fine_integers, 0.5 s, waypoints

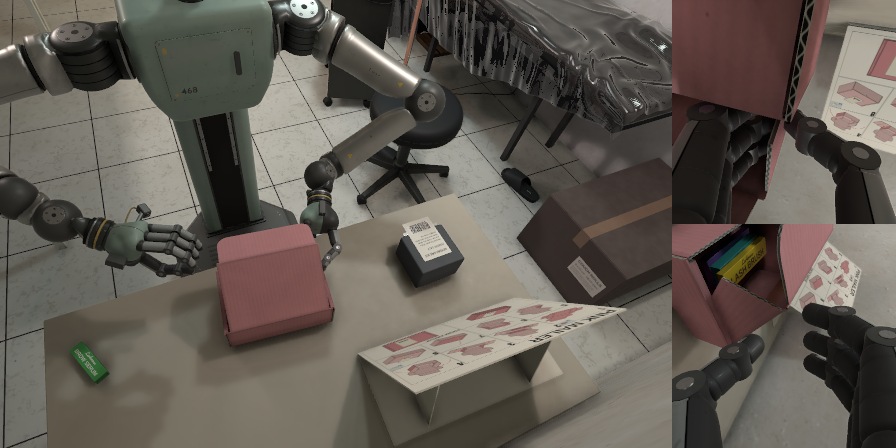R 507 -155 186, 46 81 -36, -1 41 91, 30, tips 0 -25 145, 23 23 147, 0 23 146, -23 23 146. L 557 103 102, 92 -36 -14, 35 93 -9, 0, tips 0 8 144, 23 -5 146, 0 -7 146, -23 -9 146. Base. Camera 970 -94 898, -51 28 -81, 39 92 7
50715,-15462,18571,3441,22821,14753,3018,0,-2492,14479,2303,2274,14675,0,2296,14638,-2303,2273,14638,55685,10323,10160,2372,17111,-3425,0,0,752,14384,2303,-549,14552,0,-716,14648,-2303,-932,14555,0,0,0

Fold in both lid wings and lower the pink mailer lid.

50966,-13749,20208,7575,24204,16372,3061,0,-2523,14474,2303,2288,14669,0,2316,14633,-2303,2200,14627,55710,10256,9974,2432,17118,-3413,48,0,-1062,13471,2303,856,13848,0,591,14017,-2303,257,13975,0,3,1
